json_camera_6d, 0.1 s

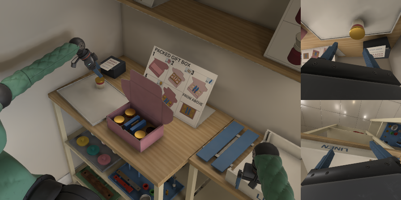R 397 349 1273, -1 76 65, -94 -23 26, 110. L -292 -165 1879, 47 59 66, -25 -62 74, 78. Base. Camera 1225, 0 -76 -65
{"right": {"position": [0.397, 0.349, 1.273], "rotation": [-0.351, 0.602, -0.717, -0.936, -0.231, 0.264], "gripper": 0.110}, "left": {"position": [-0.292, -0.165, 1.879], "rotation": [-0.847, 0.513, 0.141, -0.254, -0.622, 0.741], "gripper": 0.078}, "base": [0.000, 0.000, 0.000]}

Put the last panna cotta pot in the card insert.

{"right": {"position": [0.397, 0.349, 1.273], "rotation": [-0.350, 0.602, -0.717, -0.937, -0.232, 0.263], "gripper": 0.110}, "left": {"position": [-0.298, -0.163, 1.897], "rotation": [-0.835, 0.531, 0.142, -0.270, -0.622, 0.735], "gripper": 0.078}, "base": [0.000, 0.000, 0.000]}
